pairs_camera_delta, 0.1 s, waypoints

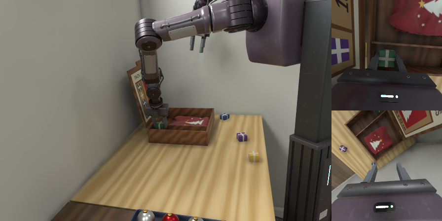R 165 -327 1434, -10 92 37, -70 -33 64, 56. L -27 74 1368, 14 81 57, 96 3 -28, 42. Base. Camera 604, -8 -94 -33

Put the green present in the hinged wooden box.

R: position x=+0 y=+0 z=+0 | L: position x=+3 y=+27 z=+9 grip=-2 | base forward=+0 left=+0 turn_left=+0.0
